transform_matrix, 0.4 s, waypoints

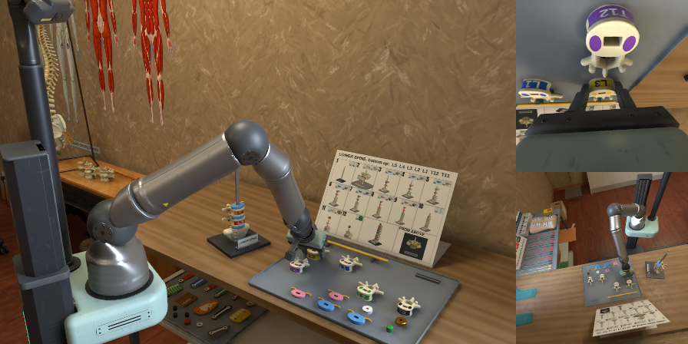R 635 -24 24, 53 30 -79, -48 88 0, 48. Base. Camera -198 -1058 754, 49 81 -33, 85 -52 -1
matrix: -0.695 -0.481 0.534 0.635 -0.380 0.877 0.296 -0.024 -0.610 0.003 -0.792 0.024; gripper: 0.048
base: 0.000 0.000 0.000

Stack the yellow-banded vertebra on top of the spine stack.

matrix: -0.695 -0.481 0.534 0.635 -0.380 0.876 0.296 -0.024 -0.610 0.003 -0.792 0.030; gripper: 0.037
